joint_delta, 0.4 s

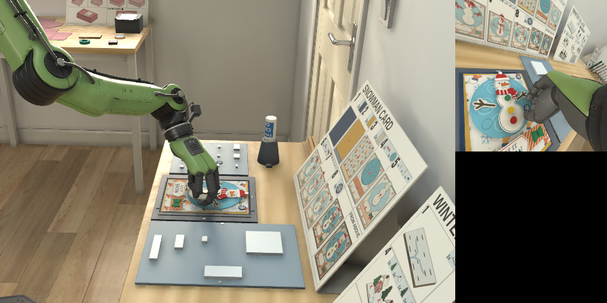R joints -3 36 70 -77 103, 318 -548 26, -2 0 -100, -25 -97 1, 21, tips 15 29 124, 23 65 126, 7 65 126, -10 40 65. Torso joints 854. Base. Camera -504 -1136 645, 75 48 -45, 55 -84 2

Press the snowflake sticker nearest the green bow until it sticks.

R476498569426514499t500501500i500499500m499500499r500500501
